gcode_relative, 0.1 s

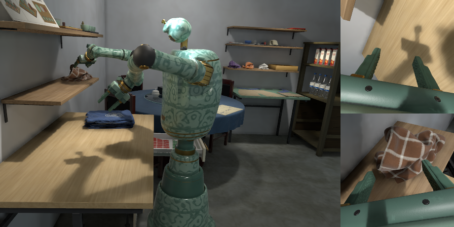R 579 -607 1216, 39 -75 -53, -89 -46 -2, 88. L 471 36 1081, 70 -15 -70, -72 -12 -69, 61. Base. Camera 575 1350 1397, -32 -91 -26, -95 31 5

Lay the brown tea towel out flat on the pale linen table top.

T1 G91 G1 X6.2 Y-3.9 Z-5.0 A0.5 B0.3 C-0.8 S88.1
